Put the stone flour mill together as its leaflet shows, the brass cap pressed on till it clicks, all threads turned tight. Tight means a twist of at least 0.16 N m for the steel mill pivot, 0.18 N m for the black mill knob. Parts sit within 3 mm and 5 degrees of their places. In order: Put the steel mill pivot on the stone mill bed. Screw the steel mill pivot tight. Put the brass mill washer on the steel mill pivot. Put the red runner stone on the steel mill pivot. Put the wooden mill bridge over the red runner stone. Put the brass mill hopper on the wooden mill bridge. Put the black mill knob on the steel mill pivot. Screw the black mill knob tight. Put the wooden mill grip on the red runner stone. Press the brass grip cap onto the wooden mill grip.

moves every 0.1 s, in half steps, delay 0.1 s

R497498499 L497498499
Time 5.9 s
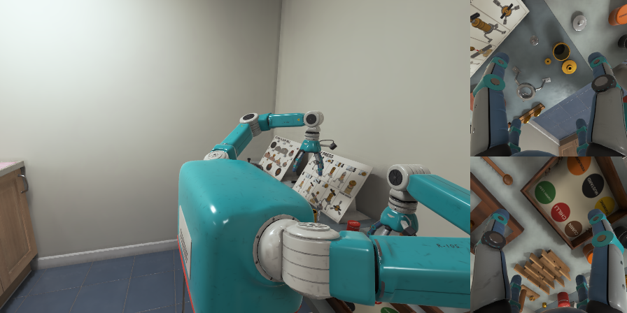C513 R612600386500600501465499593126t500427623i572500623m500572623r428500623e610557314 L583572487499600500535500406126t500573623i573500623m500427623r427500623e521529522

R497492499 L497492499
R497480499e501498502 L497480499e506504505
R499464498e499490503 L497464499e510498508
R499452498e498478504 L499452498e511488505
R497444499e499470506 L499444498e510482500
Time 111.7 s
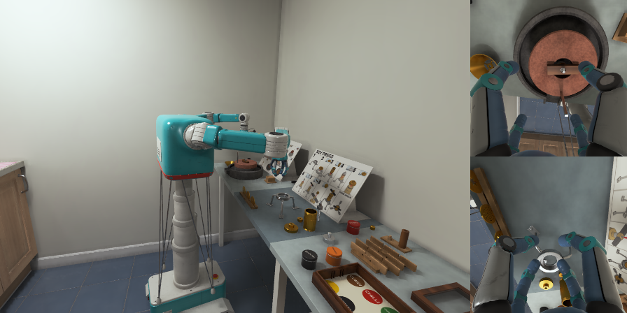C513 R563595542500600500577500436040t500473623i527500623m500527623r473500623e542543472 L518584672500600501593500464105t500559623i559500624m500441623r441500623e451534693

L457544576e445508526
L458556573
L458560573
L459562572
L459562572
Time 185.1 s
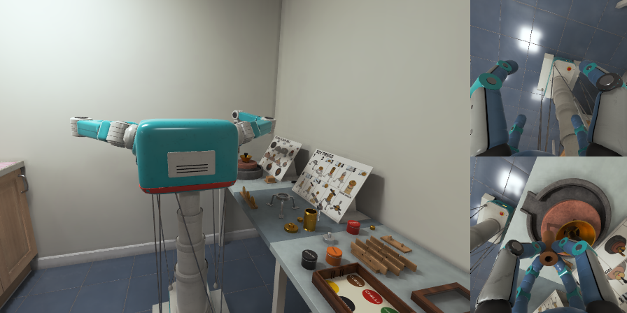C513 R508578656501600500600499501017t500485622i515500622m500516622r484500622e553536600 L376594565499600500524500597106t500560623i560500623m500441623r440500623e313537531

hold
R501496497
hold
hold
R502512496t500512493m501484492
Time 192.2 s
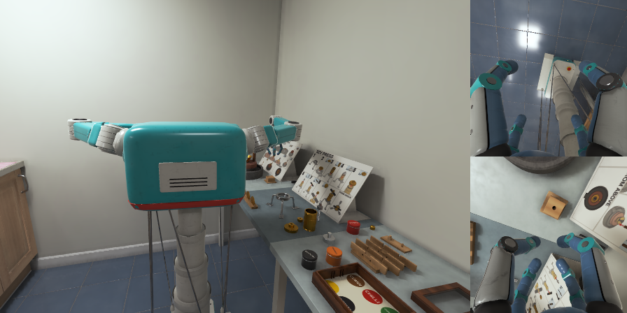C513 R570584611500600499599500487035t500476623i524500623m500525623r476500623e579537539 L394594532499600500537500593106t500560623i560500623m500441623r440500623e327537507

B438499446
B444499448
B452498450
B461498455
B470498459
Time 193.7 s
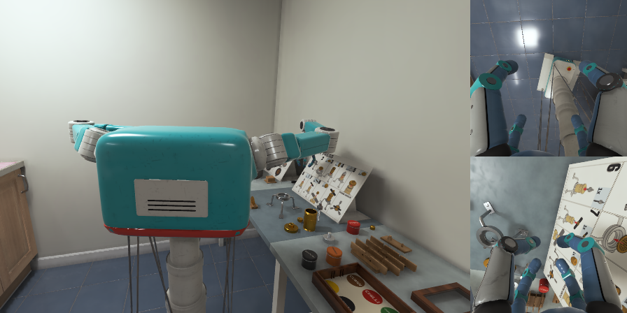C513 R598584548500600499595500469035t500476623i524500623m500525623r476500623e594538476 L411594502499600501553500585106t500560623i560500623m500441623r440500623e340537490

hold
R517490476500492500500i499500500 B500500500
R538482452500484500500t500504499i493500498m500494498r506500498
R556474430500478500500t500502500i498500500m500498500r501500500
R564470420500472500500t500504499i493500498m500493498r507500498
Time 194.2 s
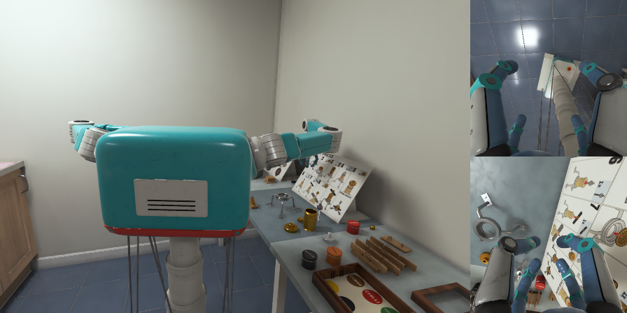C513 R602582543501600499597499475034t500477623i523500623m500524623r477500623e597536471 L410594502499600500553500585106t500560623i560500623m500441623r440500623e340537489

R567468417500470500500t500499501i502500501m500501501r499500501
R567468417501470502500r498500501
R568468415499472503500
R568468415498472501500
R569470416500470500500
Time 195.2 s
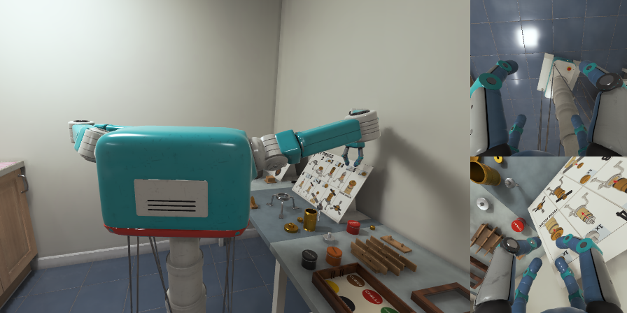C513 R639567499501600500596499529032t500477623i522500623m500522623r477500623e606518434 L411594502499600501553500585106t500560623i560500623m500441623r440500623e340537490

R562526424500468500500
R554552431500470500500
R543576449500474500500
R529592468500480500500
R515604483500484500500
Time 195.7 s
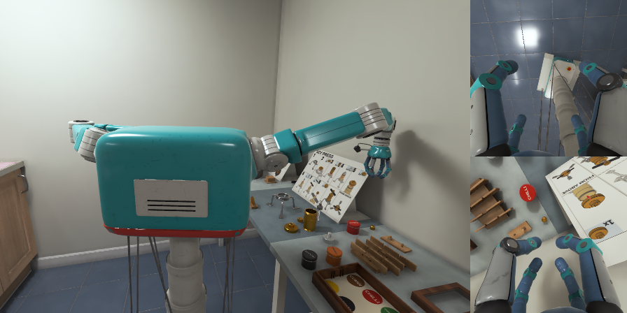C513 R655577480500600500584500554032t500477623i522500623m500522623r477500623e605515429 L411594502499600501553500585106t500560623i560500623m500441623r440500623e340537490

R504608492500488500500
R501608497499490498500
R499606498501492497500
R501602497502492499500
R501594497500492500500
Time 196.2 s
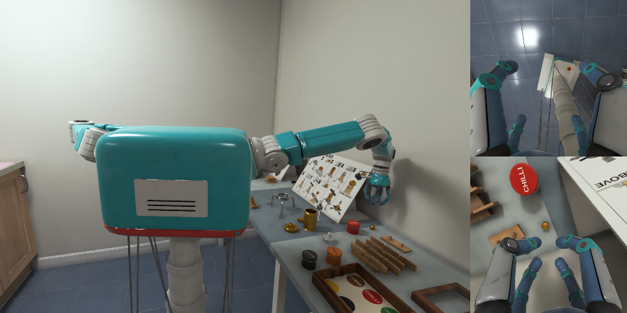C513 R657607478501600500577500564032t500477623i522500623m500522623r477500623e608525432 L411594502499600501553500585106t500560623i560500623m500441623r440500623e340537490

R500570500500494500500
R500546500
R500522500
hold
hold
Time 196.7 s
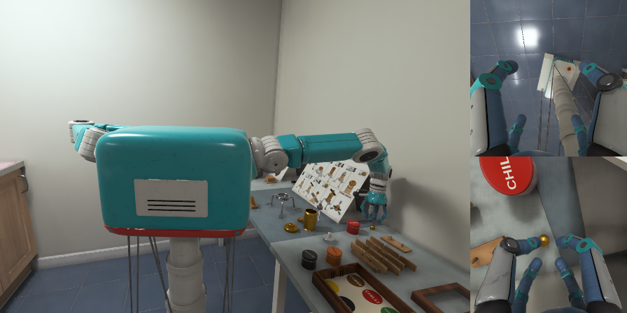C513 R657625478500600500574500567032t500477623i522500623m500522623r477500623e609536436 L411594502499600501553500585106t500560623i560500623m500441623r440500623e340537490

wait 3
R500498500
hold
hold
R500516490e500504507
R500532483
R501538487500498500500
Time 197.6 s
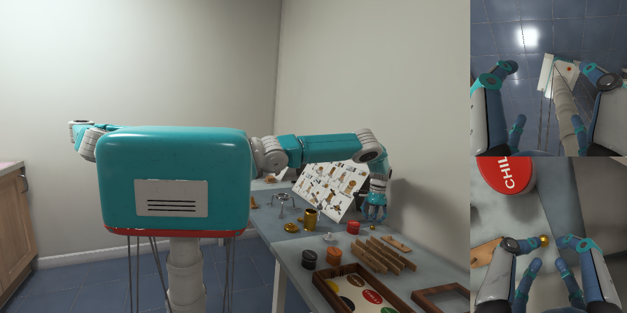C513 R657626477501600500575500567032t500477623i522500623m500522623r477500623e609536437 L410594502499600501553500585106t500560623i560500623m500441623r440500623e340537490

R502534492t500505500i495500500m500496500r504500500
R500522500t500509500i491500500m500491500r509500500
R500508500t500505498i493500498m500494498r506500498
Rt500503500i497500500m500497500r503500500
Rt500504500i496500500m500495500r505500500
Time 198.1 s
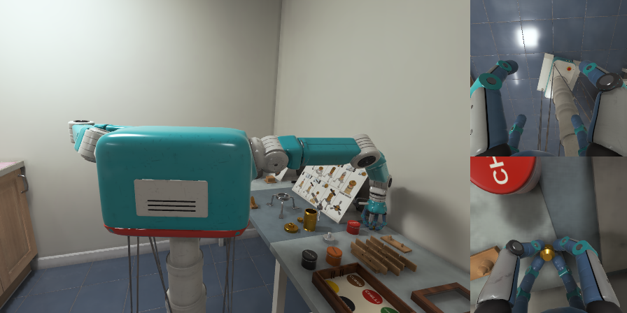C513 R657634476500600500574500567019t500484623i516500623m500517623r483500623e609541438 L411594502499600501553500585106t500560623i560500623m500441623r440500623e340537490

Rm500496501r499500501
Rt500501499i498500499m500498499r502500499
R499492498t500505497i492500496m500492496r508500496
R501470497t500510494i487500492m500486491r515500492
R500440500t500511494i484500491m500484491r516500491
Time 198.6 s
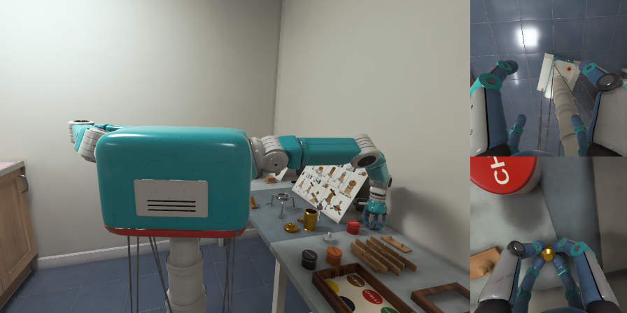C513 R657633476501600500574500567017t500485623i514500623m500515623r484500623e609540438 L411594502499600501553500585106t500560623i560500623m500441623r440500623e340537490

R500414500i485500492r515500492
R499398498
R499392498
R499392498
R500390500
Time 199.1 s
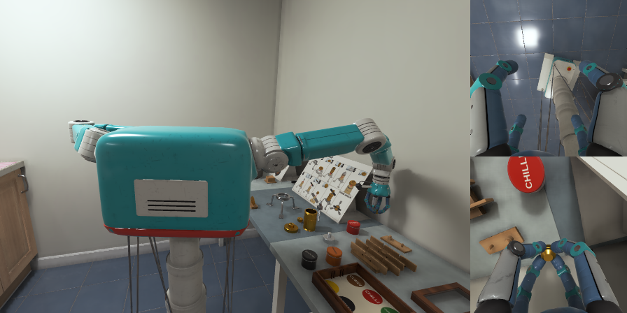C513 R657611476501600500574499567015t500486623i513500622m500514622r485500622e608526432 L411594502499600501553500585106t500560623i560500623m500441623r440500623e340537490

R498392501
R495394503
R488394508
R476398519
R463408528
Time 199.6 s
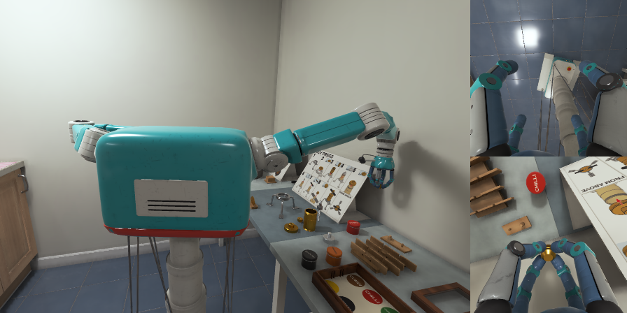C513 R656582477501600500574499567015t500486623i513500622m500514622r485500622e605514427 L411594502499600501553500585106t500560623i560500623m500441623r440500623e340537490

R447428544
R434452555
R424478562
R422498566
R421510569
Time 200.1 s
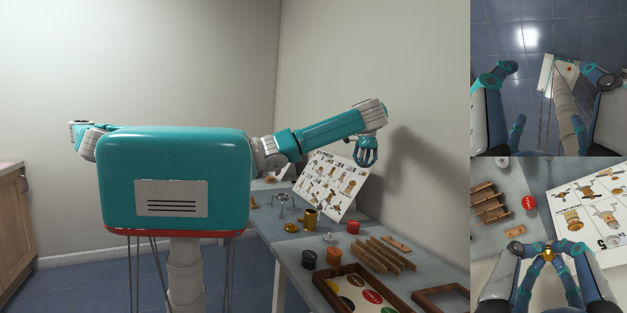C513 R641566489501600500574500567015t500486623i513500622m500514622r485500622e603511427 L411594502499600501553500585106t500560623i560500623m500441623r440500623e340537490

R423516568
R426520568
R428522572
R430522575e506546561
R431522576
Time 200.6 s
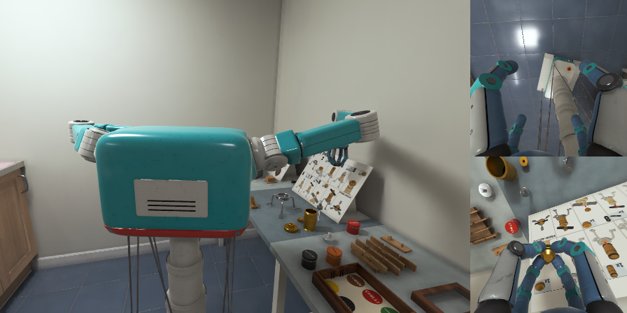C513 R620571508501600500574500567015t500486623i513500622m500514622r485500622e606521437 L411594502499600501553500585106t500560623i560500623m500441623r440500623e340537490

R434522577
R437522578
R436522580
R441524580
R444524577
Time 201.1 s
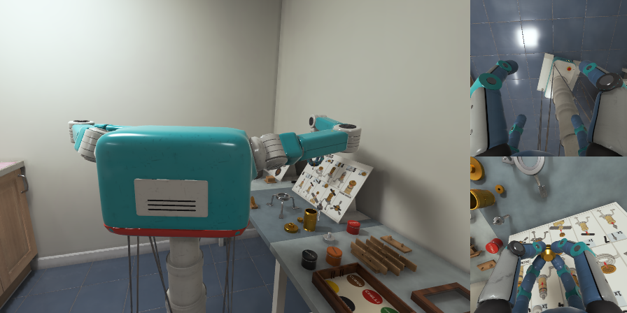C513 R601577530500600500574500567015t500486623i513500622m500514622r485500622e603533458 L411594502499600501553500585106t500560623i560500623m500441623r440500623e340537490

R449520571
R463514552
R475508534
R489502515
R498498504502500499500
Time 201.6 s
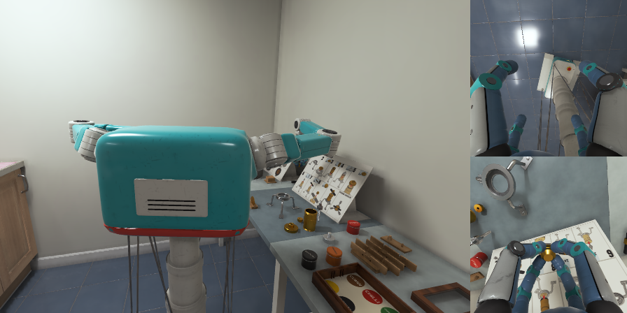C513 R589583547500600500574500567015t500486623i513500622m500514622r485500622e594540475 L410594502499600501553500585106t500560623i560500623m500441623r440500623e340537490

hold
hold
hold
hold
R499498496
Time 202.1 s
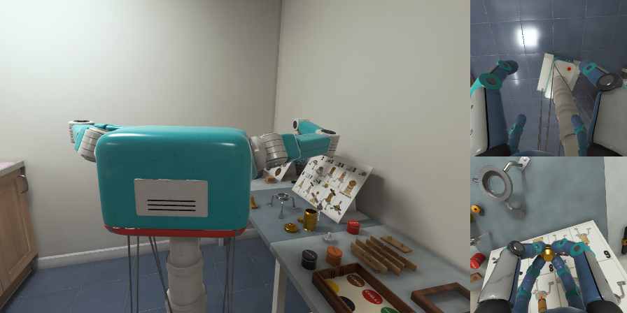C513 R589583548501600500574499567015t500486623i513500622m500514622r485500622e594540476 L411594502499600501553500585106t500560623i560500623m500441623r440500623e340537490

hold
hold
hold
B502500501
B510500504
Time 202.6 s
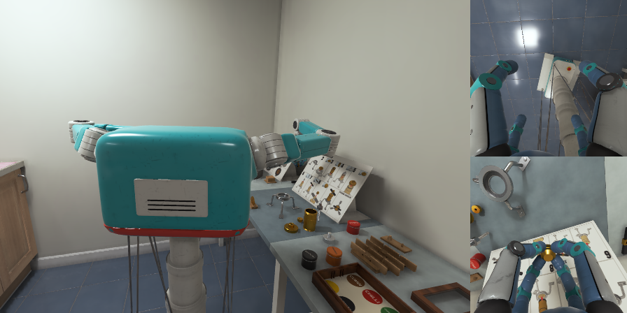C513 R589583547501600500574499567015t500486623i513500622m500514622r485500622e594540475 L411594502499600501553500585106t500560623i560500623m500441623r440500623e340537490

Ri486499493r514499493 B520500509
B529500515
B539501521
R498498501 B547502525
B555503525
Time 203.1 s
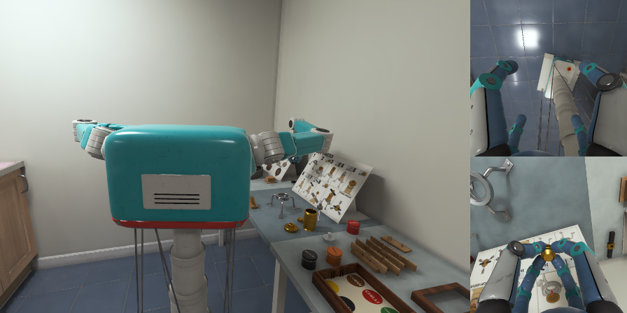C513 R585583564501600500572499570015t500486623i514500623m500514622r485500622e593540493 L408594513499600501550500586106t500560623i560500623m500441623r440500623e338537498

B560503524
Ri486499493r514499493 B565504523
R500498500i486499493m499485492r514499493 B567504523
Ri486499493m499485492r514499493 B568505520
Ri486499493m499485492r514499493 B566505518
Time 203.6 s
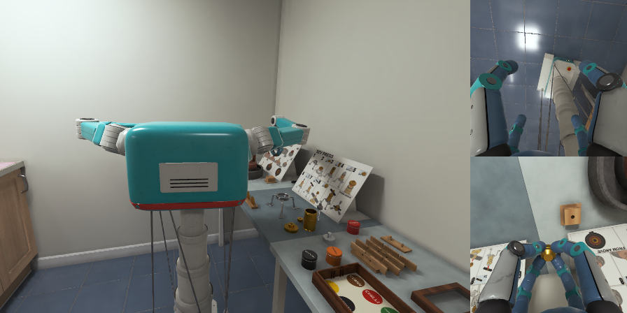C513 R567583611501600500563499577015t500486623i514500623m500514622r485500622e583540541 L397594539499600501540500592106t500560623i560500623m500441623r440500623e329537517

R502496496i486499493m499485492r514499493 B564506513
Ri486499493m499485492r514499493 B558506507
Ri486499493m499485492r514499493 B552506502
Ri486499493m499485492r514499493 B545506497
R501494494i486499493m499485492r514499493 B536507492
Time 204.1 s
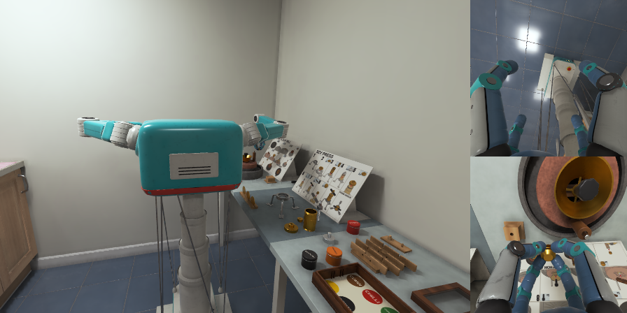C513 R544583656501600500554500584015t500486623i514500623m500514622r485500622e568540587 L384594565499600500529500596106t500560623i560500623m500441623r440500623e319537534

Ri486499493m499485492r514499493 B526507488
Ri486499492m499485492r514499493 B515507484
Ri486498492m499485492r514498493
Ri486498493m499485492r514498493
Ri486498493m499485492r514498493
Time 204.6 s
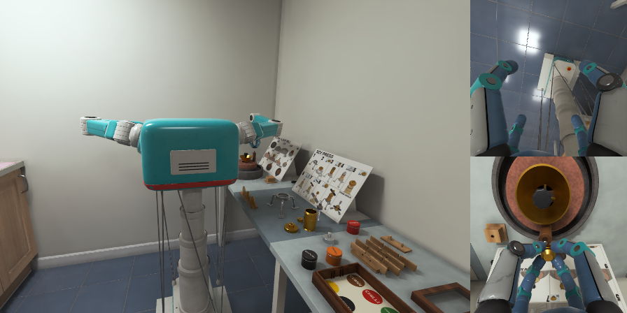C513 R541583668501600500554500584015t500486623i513500622m500514622r485500622e565540599 L381594576499600500529500596106t500560623i560500623m500441623r440500623e316537546

Ri486498493m499485492r514498493
Ri486498493m499485492r514498493
Ri486498493m499485492r514498493
Ri486498493m499485492r514498493
Ri486498493m499485492r514498493
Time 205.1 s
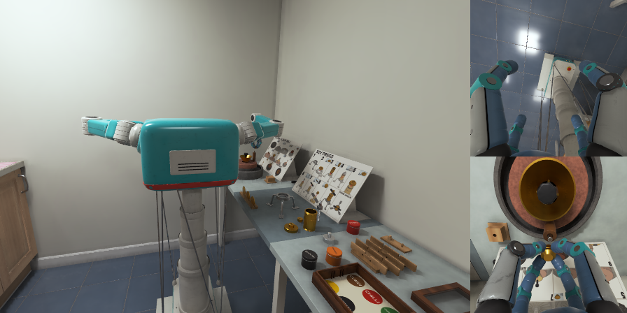C513 R542583667501600500554499584015t500486623i514500623m500514622r485500622e565540598 L381594577499600500529500596106t500560623i560500623m500441623r440500623e316537547

Ri486498492m499485492r514498493
Ri486498492m499485492r514498493
R499500498t500511494i486498492m499485492r514498493 B500500500
R494510499i486498493m499485492r514498493
R488518501i486498493m499485492r514498493
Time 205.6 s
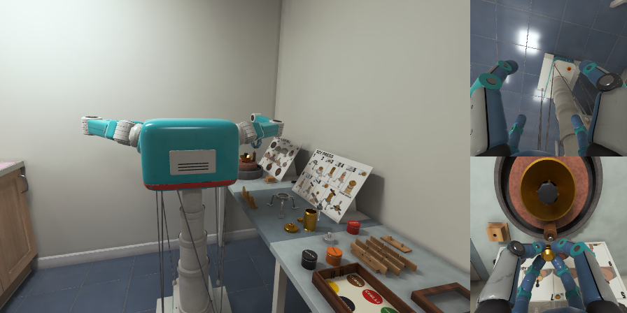C513 R542583667501600500554499584015t500486623i513500622m500514622r485500622e565540598 L381594577499600500529500596106t500560623i560500623m500441623r440500623e316537547

R489518502i486498493m499485492r514498493
R493512500i486498493m499485492r514498493
R499506498i486498493m499485492r514498493
R503504498i486498492m499485491r514498493
R504502499i486498492m499485491r514498493
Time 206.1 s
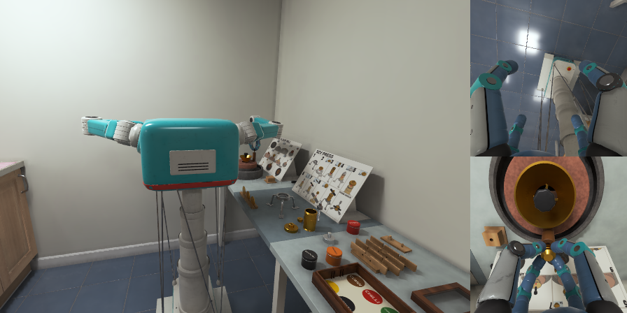C513 R540588667501600500554499584014t500486622i513500623m500514622r485500622e564542599 L381594577499600500529500596106t500560623i560500623m500441623r440500623e316537547

R504502499i486498493m499485492r514498493
R502504499i486498493m499485492r514498493
R499508498i486498493m499485492r514498493
Ri486498493m499485492r514498493
Ri486498493m499485492r514498493
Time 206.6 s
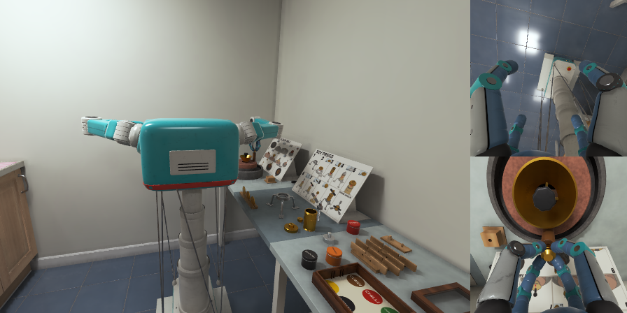C513 R540590667500600500554499584014t500486622i513500623m500514622r485500622e565543599 L381594576499600500529500596106t500560623i560500623m500441623r440500623e316537547

Ri486498493m499485492r514498493
R502496499i486498492m499485492r514498493
R502498499t500514492i481498488m499480488r519498489
R502500499t500521486i471498479m499471479r529498480
R502504499t500522485i470498478m499470477r530498478
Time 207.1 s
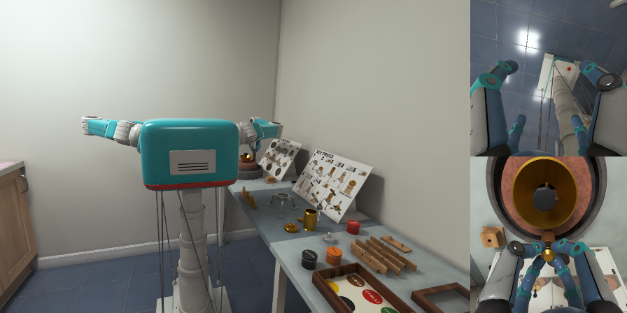C513 R540590667501600500554499584014t500486622i513500622m500514622r485500622e565543599 L381594577499600500529500596106t500560623i560500623m500441623r440500623e316537547

R502506499i471498478m499470477r530498478
R501510497i471498478m499470477r529498478
R499512498i471498478m499470477r529498479
R500512500i471498479m499470478r529498480
R502516499i471498479m499471478r529498480
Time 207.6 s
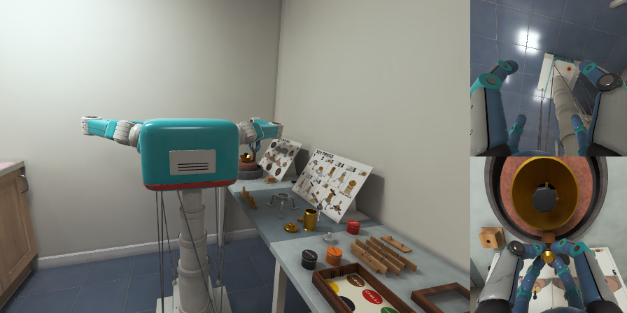C513 R540591667500600501554499584013t500487622i512500621m500513621r486500621e565544599 L381594576499600501529500596106t500560623i560500623m500441623r440500623e316537547

R502516499i472498479m499471478r529498480
Ri471498479m499471478r529498480
R500516500i472498479m499471478r529498480
Ri472498480m499471479r529498480
Ri472498480m499471479r529498480
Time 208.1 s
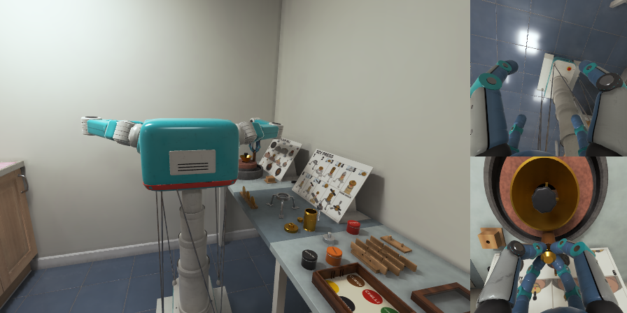C513 R540591667500600501554499584012t500487621i512500621m500513621r486500621e565544599 L381594576499600501529500596106t500560623i560500623m500441623r440500623e316537547

R502514499i472498480m499471479r529498480
R502508499i472498480m499471479r529498480
R502500499i472498480m499471479r529498480
R502494499i472498479m499471478r529498479
R502490499i472498479m499471478r529498479
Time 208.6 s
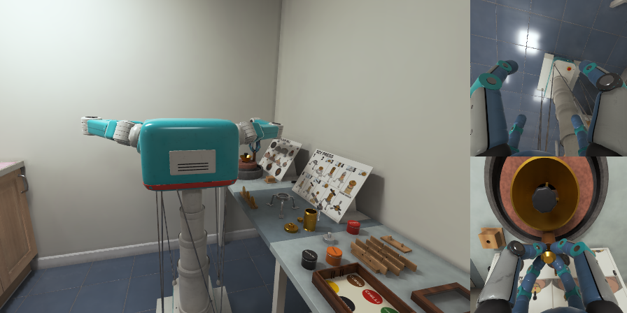C513 R540591667500600500554499584012t500487621i512500621m500513621r486500621e565544599 L381594576499600500529500596106t500560623i560500623m500441623r440500623e316537547

Ri472498479m499471478r529498479
Ri472498479m499471478r529498479
Ri472498479m499471478r529498479
Ri472498479m499471478r529498479
Rt500514492i480499488m499479487r520499488
R502494499t500504499i495500498m500495498r505500498
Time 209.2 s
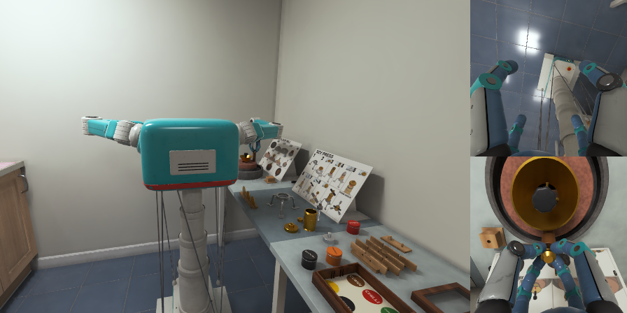C513 R540591667500600500554500584013t500487622i512500621m500513621r486500621e565544599 L381594577499600500529500596106t500560623i560500623m500441623r440500623e316537547

R500498500500502500500t500499500i501500500m500501500r499500500
Rt500498500i502500500m500502500r498500500
R502500499500498500500t500497499i503500499m500503499r497500499
R502500499500498500500t500495500i506500500m500505500r495500500
R501490497500502500500t500493500i507500501m500507501r494500501
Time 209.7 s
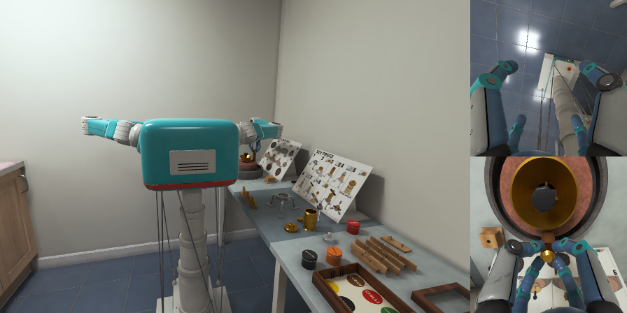C513 R540591667500600500554500584020t500483622i516500622m500516622r483500622e564544599 L381594577499600500529500596106t500560623i560500623m500441623r440500623e316537547

R499462498i506500501
R497434495i504500501m500504501r497500501
R491414484t500499501
R483406468r498500500
R476412451i501500500m500501500e517456483
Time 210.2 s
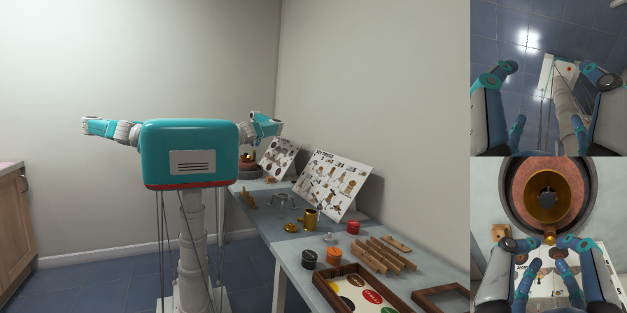C513 R539576665500600500555500583033t500477623i523500623m500523623r478500623e565539599 L381594577499600500529500596106t500560623i560500623m500441623r440500623e316537547

R471428444r499500500e523452474
R476450451e516462481
R483468468e510474486
R493486486e504490495
R499494496500500500500
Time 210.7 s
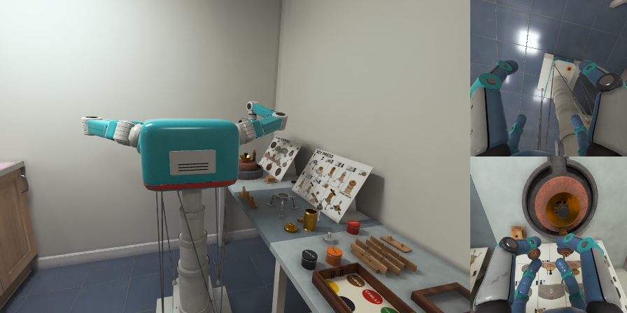C513 R533562654501600501555499583033t500477623i523500623m500523623r476500623e569529594 L381594577499600500529500596106t500560623i560500623m500441623r440500623e316537547

hold
hold
hold
hold
hold
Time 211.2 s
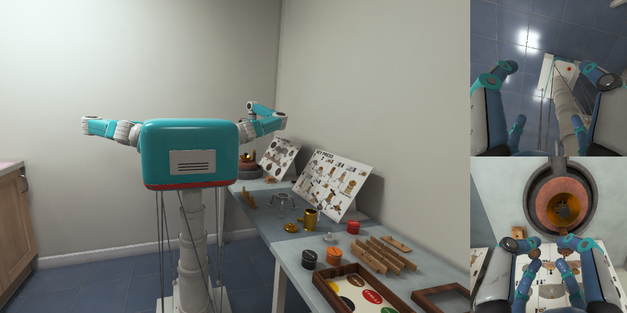C513 R533562654501600500555499583033t500477623i523500623m500523623r476500623e569529594 L381594577499600500529500596106t500560623i560500623m500441623r440500623e316537547

hold
hold
hold
hold
hold
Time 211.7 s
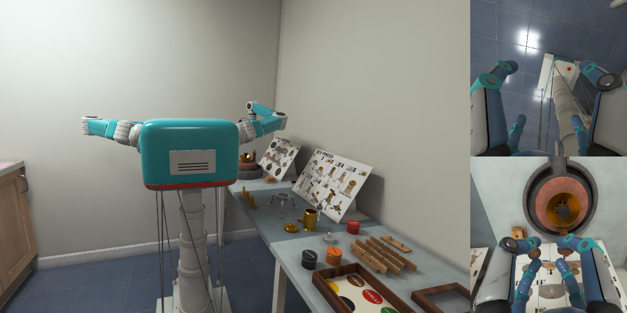C513 R533562654501600500555499583033t500477623i523500623m500523623r476500623e569529594 L381594577499600500529500596106t500560623i560500623m500441623r440500623e316537547

done
